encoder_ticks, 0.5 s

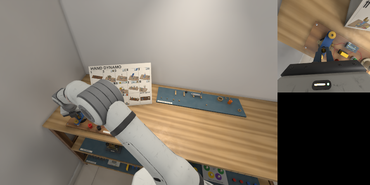R joints -67 53 73 -9 45 39, 355 640 74, 17 12 -98, 56 -83 0, 14. Torso joints 556. Base. Camera 3 169 730, 69 16 -71, 23 -97 0
1282,2649,2875,1940,2557,2495,14,556,0,0,2048

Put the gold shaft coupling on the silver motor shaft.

1281,2649,2875,1941,2557,2495,31,556,0,0,2048
